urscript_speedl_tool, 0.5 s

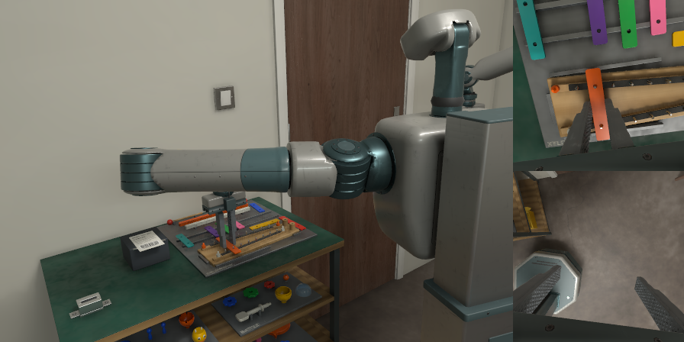R 688 389 1339, 0 100 0, 97 0 26, 128. L -124 579 1125, 0 100 0, 84 0 55, 23. Base. Camera 1421, -2 30 95, 100 6 0

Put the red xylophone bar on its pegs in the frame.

speedl(in_tool([0.000, 0.000, 0.000, 0.00, 0.00, 0.00]), a=5) # right
rq_move(0) # right
speedl(in_tool([0.001, -0.001, 0.000, 0.00, 0.00, 0.00]), a=5) # left
rq_move(188) # left
set_base([0.000, 0.000, 0.000])
